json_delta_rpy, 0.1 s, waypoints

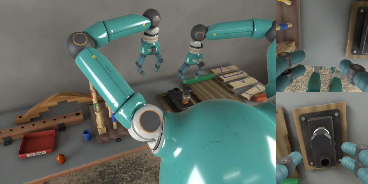R 451 -59 224, 0 0 -100, -15 99 0, 57, tips 0 -38 145, 12 36 147, -12 36 147. L 431 158 298, 1 -1 -100, 23 -97 1, 49, tips 0 34 145, 12 -32 146, -12 -32 146. Base. Camera -301 307 742, 79 -10 -61, -13 -99 0

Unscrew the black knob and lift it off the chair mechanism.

{"right": {"position": {"x": 0.0, "y": -0.1, "z": -6.8}, "grip": 0.46, "thumb": {"thumb_x": 0.0, "thumb_y": 0.1, "thumb_z": 0.2}, "index": {"index_x": 0.0, "index_y": 0.4, "index_z": 0.1}, "middle": {"middle_x": 0.0, "middle_y": 0.4, "middle_z": 0.1}}, "left": {"position": {"x": -0.9, "y": -0.6, "z": -0.4}, "rotation": {"roll": -0.1, "pitch": 0.0, "yaw": -0.3}, "grip": 0.43, "thumb": {"thumb_x": 0.0, "thumb_y": 2.6, "thumb_z": 0.2}, "index": {"index_x": 0.0, "index_y": -4.0, "index_z": 0.2}, "middle": {"middle_x": 0.0, "middle_y": -4.0, "middle_z": 0.2}}, "base": {"forward": -0.5, "left": -0.3, "turn_left": 0.0}}
